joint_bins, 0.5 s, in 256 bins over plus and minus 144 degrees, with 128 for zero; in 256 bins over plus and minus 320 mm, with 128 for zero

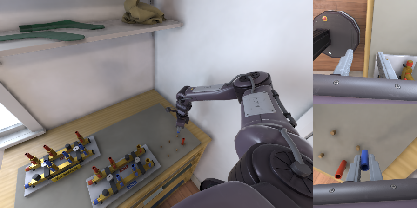R joints 88 64 -123 77 -55 6 66, 463 -467 85, 1 0 -100, 64 -77 1, 14. L joints 100 55 -121 135 -69 -12 74, 308 196 184, 0 0 -100, 100 -4 0, 46. Torso joints 855. Base. Camera 125 -49 763, 61 -43 -67, -57 -82 0

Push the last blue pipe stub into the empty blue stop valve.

137 134 135 150 113 119 142 0 128 128 128 128 128 128 128 106 128 128 128 128
